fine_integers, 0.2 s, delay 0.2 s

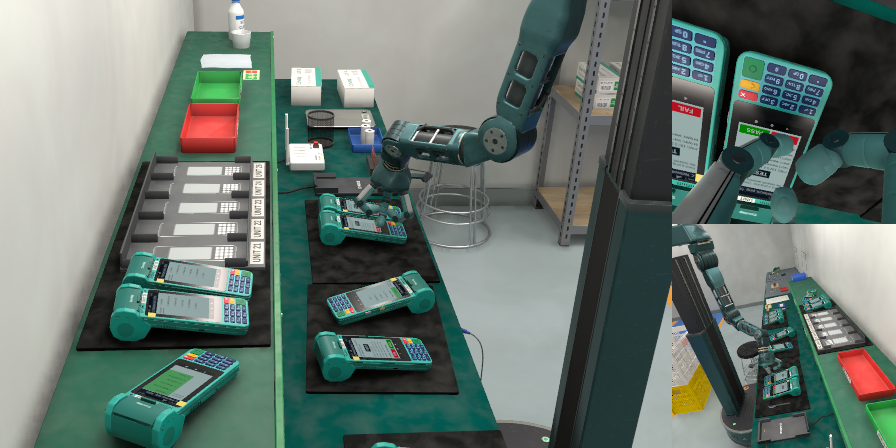R 368 -264 57, 17 2 -99, 10 99 4, 9, tips 0 0 152, 17 10 113, -17 10 113. Base. Camera 385 1474 906, 5 -89 -44, -100 -6 3
36760,-26357,5690,1601,29681,476,925,0,24,15216,1669,964,11274,-1669,964,11274,0,0,0

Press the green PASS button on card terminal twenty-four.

36893,-26334,4918,1602,29691,487,929,0,7,15197,1685,957,11266,-1685,957,11266,0,0,0
